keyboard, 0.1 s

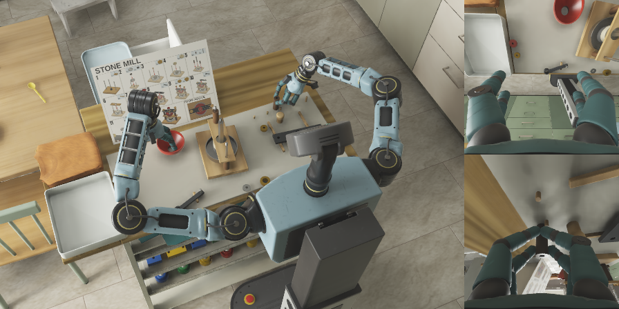R 196 1591 1301, -45 89 -6, 14 0 -99, 0, tips 19 -9 128, 19 6 127, -19 16 131, -19 -15 130. L -232 1350 912, 1 100 1, 93 -1 38, 108, tips 19 62 131, 19 -62 131, -19 -62 131, -19 62 131. Base. Camera 1649, 0 83 55, 100 -1 0

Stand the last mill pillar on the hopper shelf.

R> r2 L> x1
